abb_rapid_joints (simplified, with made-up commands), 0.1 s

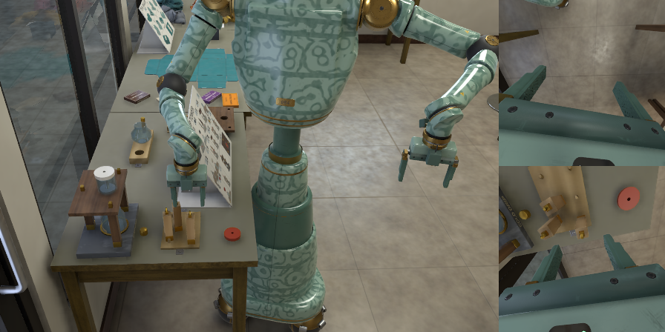R joints 29 25 -39 80 71 -109 50, 441 -229 173, 0 0 -100, -26 97 0, 69. L joints 25 77 -46 112 98 -90 58, 331 421 292, 0 0 -100, 0 100 0, 110. Torso joints 569. Base. Camera 1439 136 1051, -80 -15 -58, -20 98 3
T_ROB_R: MoveAbsJ [28.8,25.0,-39.0,80.5,71.0,-109.2,49.5], v10, fine, tool0;
T_ROB_R: g_MoveTo 68.7;
T_ROB_L: MoveAbsJ [25.4,77.5,-45.7,111.8,98.1,-90.5,58.3], v10, fine, tool0;
T_ROB_L: g_MoveTo 110.0;
Set_torso [569.5];
Set_base [0.0,0.0,0.0];

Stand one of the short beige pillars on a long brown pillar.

T_ROB_R: MoveAbsJ [28.7,24.9,-39.0,80.3,70.8,-108.8,49.2], v20, fine, tool0;
